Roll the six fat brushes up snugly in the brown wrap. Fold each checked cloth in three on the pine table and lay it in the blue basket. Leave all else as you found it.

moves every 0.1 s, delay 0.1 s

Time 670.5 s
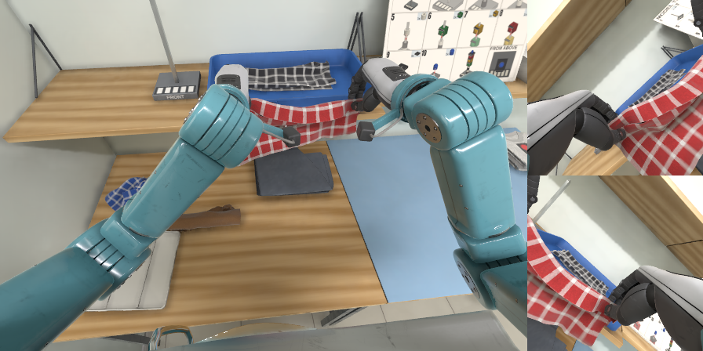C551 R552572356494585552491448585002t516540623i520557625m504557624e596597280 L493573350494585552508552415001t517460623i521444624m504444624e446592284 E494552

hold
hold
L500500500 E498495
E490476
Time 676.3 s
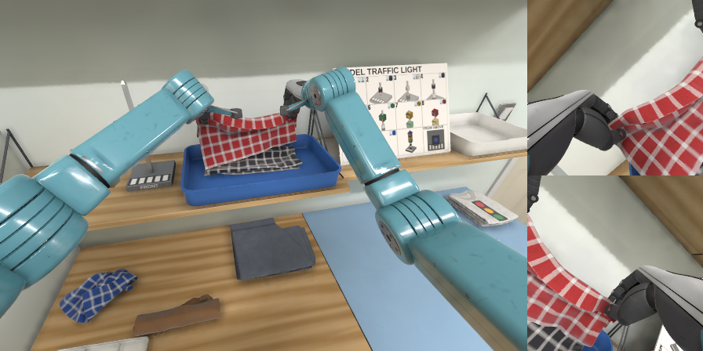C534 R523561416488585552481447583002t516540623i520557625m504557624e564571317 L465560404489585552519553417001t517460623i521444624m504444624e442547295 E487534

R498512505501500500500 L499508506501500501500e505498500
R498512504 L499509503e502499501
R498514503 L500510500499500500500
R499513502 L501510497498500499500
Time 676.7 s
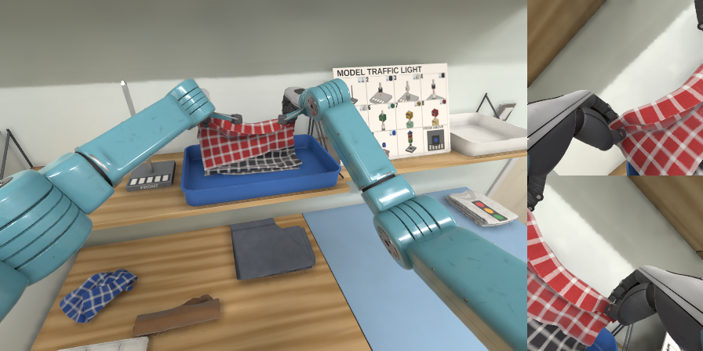C534 R522566418488584553481446582002t516540623i520557625m504557624e563573317 L465564406488584552519554418001t517460623i521444624m504444624e443547295 E487534

R500513500 L501510495498500499500
R501513498499500500500 L501509493498500499500e490503499
R501513497498500500500 L502507491497500500500e489499498
R501512496497500500500 L502507490497500500500e489501498
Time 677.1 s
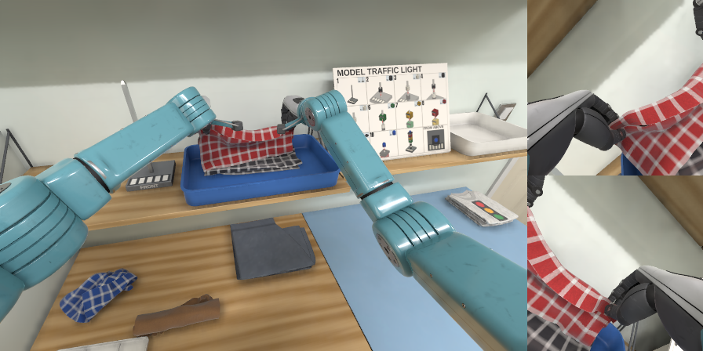C534 R522572418488585552481447583002t516540623i520557625m504557624e564576315 L465568403489586550520551416001t517460623i521444624m504444624e440548295 E487534

R501511495497500499500 L502506490497500499500e490503498
R501511493497500499500 L502507490497500499500e491503499
R502511492496500499500 L502506490497500499500
R502510491496500499500 L502507490
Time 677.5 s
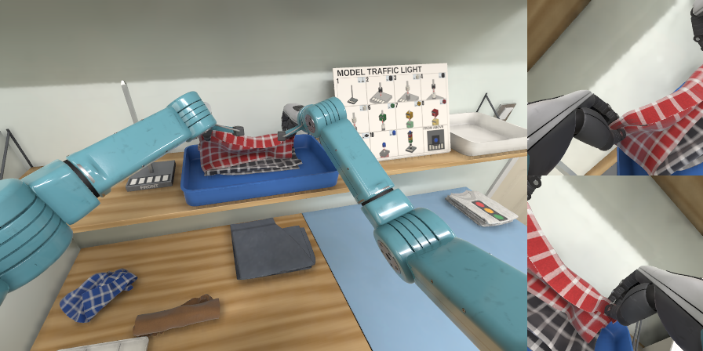C534 R523577415490588547480452585002t516540623i520557625m504557624e565578314 L466571398490588546520547414001t517460623i521444624m504444624e436550294 E487534

R502508491496500499500 L502508491497500500500
R502508490496500499500i500489496 L502509492497500500500
R503507489497500500500 L502509493497500499500
R503506490497500500500m500495499 L502509493497500499500
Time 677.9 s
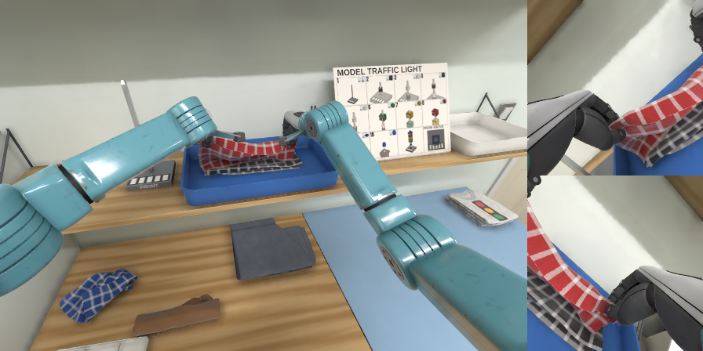C534 R524581410490590543480456588002t516540623i521557625m504557624e567581313 L467575394490590542520543412001t517460623i521444624m504444624e433552294 E487534

R502506491497500499500t501514495 L502507494497500499500
R501504494m500495498 L501505496
R501503496499500500500i499489496m500495498 L500504497499500500500
R501502498499500500500i499488496
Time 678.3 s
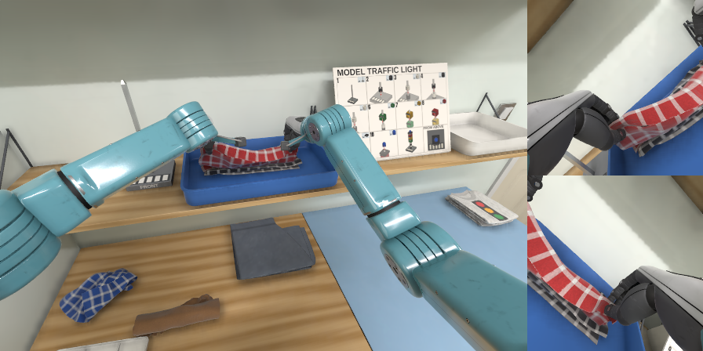C534 R525583407491591540480459589002t516540623i521557625m504557625e568583312 L468577392491591540521541411001t517460623i521444624m504444624e432553293 E487534

Rt501515494
Rm500495498
Ri500488495
Rt501516494
hold
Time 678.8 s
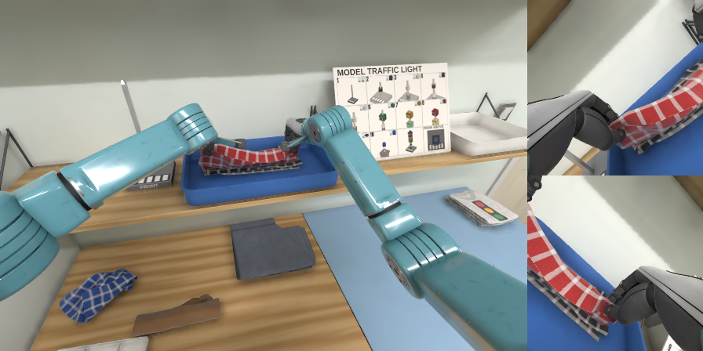C534 R525583407491591540480459589002t516540623i521556625m504557625e568583312 L468577392491591540521541411001t517460623i521444624m504444624e432553293 E487534

hold
R500501501m501494498 L500501501
R499502502 L500503502
R499504504 L499506504499500500500
R500506505499500500500 L499507506
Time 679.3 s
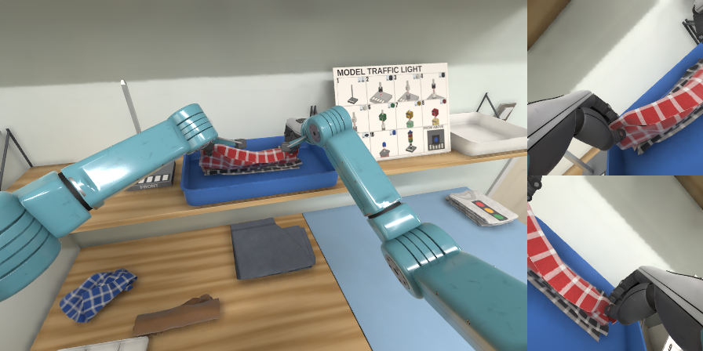C534 R525583408491591539480460589002t516539624i521556625m504556625e568583312 L468578393491591539521540411001t517460623i521444624m504444624e433553294 E487534

R500507505498500500500 L499508507
R500507503497500499500 L499509507499501500500
R500506500497500499500 L498510506498501500500
R501505497496500499500 L499511503497500499500
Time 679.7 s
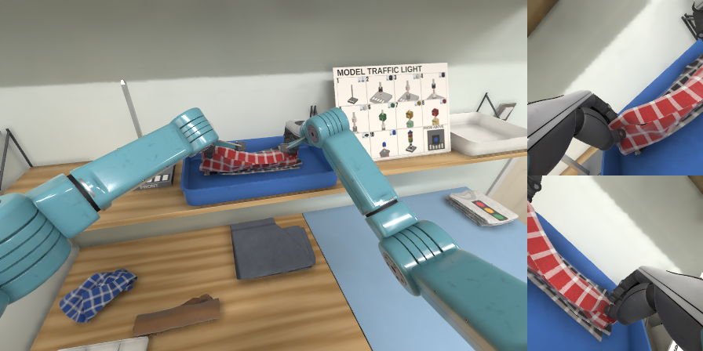C534 R525586409492593536479463590002t516539624i521556625m505556625e567581313 L467582396491592538520539410001t517460623i521444624m504444624e436554294 E487534

R501505496495500499500 L501511500496500499500
R502503495496500499500 L501510498496500499500
R501503494496500499500 L500508496496500499500
R501503494495500499500 L501506494495500499500
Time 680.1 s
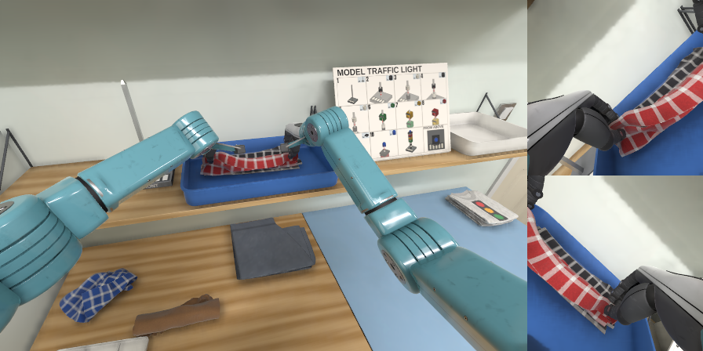C534 R525589407493595530479469593002t516539624i521556625m505556625e567581313 L467587395493594532521533408001t517460623i521444624m504444624e438555294 E487534

R501503494495500499500 L501505493495500499500
R502503493495500499500 L502504492495500499500
R502502493496500499500 L502504492495500499500
R502502494496500499500 L502504493495500499500
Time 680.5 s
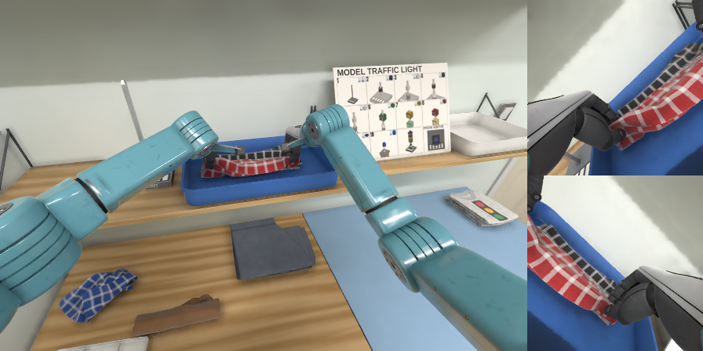C534 R526590404495597524478476595002t516539624i521556625m505556625e567581313 L468589392494596526521526406001t517460623i521444624m504444624e437555294 E487534

R501503495495500499500 L501504493495500499500
R501503497495500499500 L501504494495500498500
R500503498496500499500 L501504496495500498500
R500503498496500499500 L501504498495500499500
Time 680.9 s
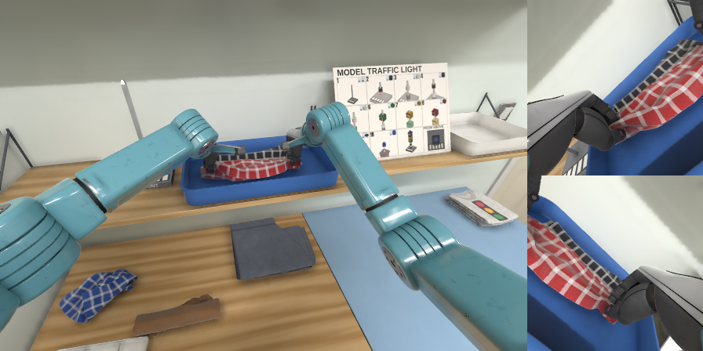C534 R527591402496598517478482596002t516539624i521556625m505556625e566579314 L469591389496598519522519404001t517460623i521444624m504444624e438555294 E487534

R500504499495500499500 L501505499495500499500e506493501
R501505500495500499500 L500506499495500499500e506492502
R500506501496500499500 L499507501495500499500e509494501
R499507502497500499500 L499507502496500499500e510496501
